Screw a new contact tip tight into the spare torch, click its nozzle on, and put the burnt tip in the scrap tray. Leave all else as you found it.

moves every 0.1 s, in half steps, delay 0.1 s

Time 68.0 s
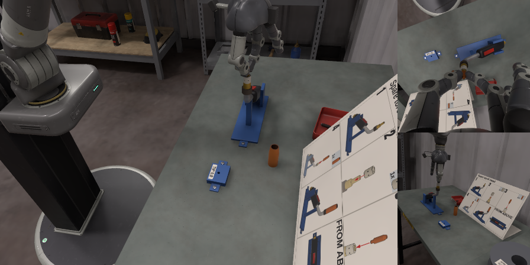C543 R519601414500600500574501567002t500486675i530608669m500512677r470608670e421521412

R500498500500596500500i500492505r500493504
R500496500500598500500i500492504r500494503e497496510
R500498502498598500500
R500498500500598500500r500496502
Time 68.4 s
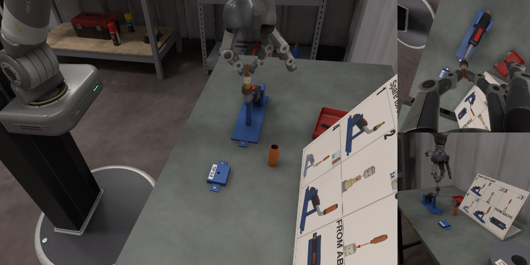C543 R519601414500600500600500507002t500486675i530600674m500512677r470601674e421520414

R500498500500598500500i500497501r500496502
R500498500500598500500
R500498500500598500500
R500498500500598500500
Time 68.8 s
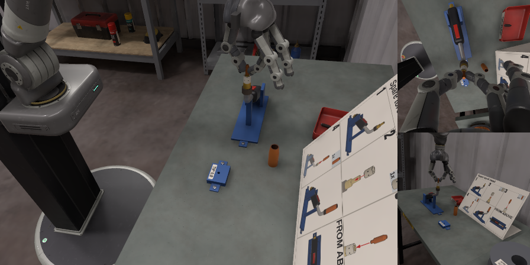C543 R519602414500600500570500429002t500486675i530595676m500512677r470596676e421519419

R500498500500596500500
R500498500500596500500e501500510
R500498500500598500500
R500498500500598500500
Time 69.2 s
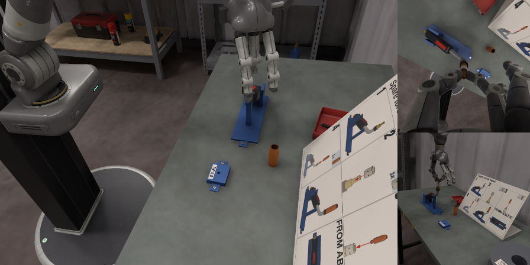C543 R519602414500600500511500401002t500487675i530595676m500512677r470596676e421518422

R500498500500598500500
R500498500500598500500
R500498500500598500500
R500498500500598500500
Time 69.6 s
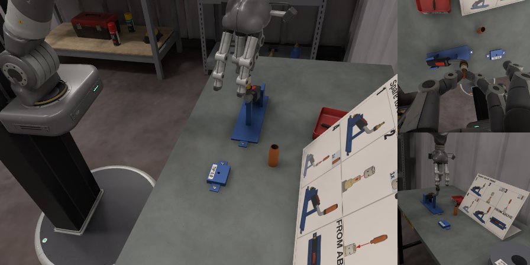C543 R519602414500600500439500421002t500487675i530595676m500512677r470596676e422518426

R500498500500598500500
R500498500500598500500e502498508
R500498500500596500500
R500498500500572500500
